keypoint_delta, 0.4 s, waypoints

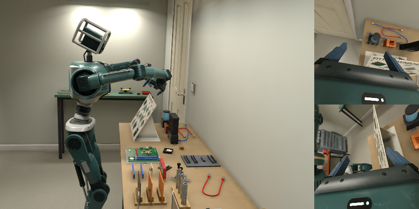R -23 388 2155, -47 61 64, 85 51 14, 110. L -39 404 2475, 58 82 6, 10 1 -100, 110. Base. Camera 740, 1 23 97, 100 -5 0

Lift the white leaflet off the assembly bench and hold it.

R500500500 L500500500 B525546494
